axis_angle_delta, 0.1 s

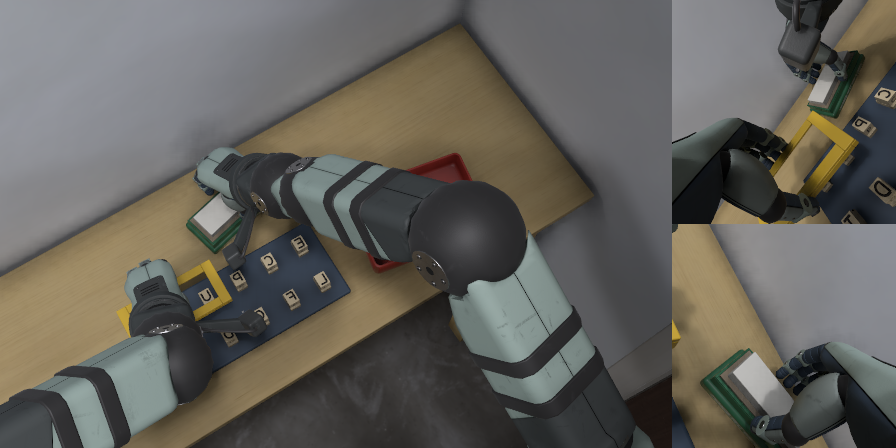R 577 -19 818, 0 -1 -100, 91 42 0, 44, tips 12 11 104, 17 67 105, 3 67 105, -11 67 102. L 463 89 867, 0 0 -100, -100 -2 0, 50, tips 11 -7 105, 17 -70 108, 3 -68 106, -11 -69 103. Base. Camera 131 36 1883, 32 -15 -94, -42 -91 0

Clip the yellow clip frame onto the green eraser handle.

right position: 0.0 0.0 0.1; gripper: 4.4; thumb: 0.0 0.1 0.0; index: 0.0 0.0 0.0; middle: 0.0 0.0 0.0; ring: 0.0 0.0 0.0
left position: 0.0 0.0 0.0; rotation: 0.90 0.39 -0.21 0.1; gripper: 3.5; thumb: 0.1 -4.1 -1.1; index: 0.0 1.4 -0.1; middle: 0.1 2.4 -0.8; ring: 0.0 0.2 0.0
base: 0.0 0.0 0.0
